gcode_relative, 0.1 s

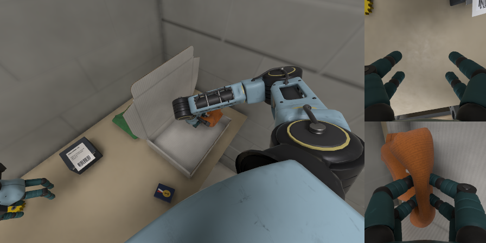R 421 -348 107, 17 -55 -82, -24 78 -58, 4, tips 19 -12 129, 19 8 128, -19 9 128, -19 -11 130. L 426 311 161, 0 0 -100, 0 -100 0, 69, tips 18 43 131, 19 -42 131, -19 -43 131, -19 42 131. Base. Head -34 54. Camera 113 -41 671, 48 -33 -81, -56 -83 0

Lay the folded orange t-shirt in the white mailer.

T1 G91 G1 X-1.3 Y4.5 Z-4.2 A0.0 B0.0 C0.0 S0.0
T2 G91 G1 X0.0 Y0.0 Z0.0 A0.0 B0.0 C0.0 S69.6
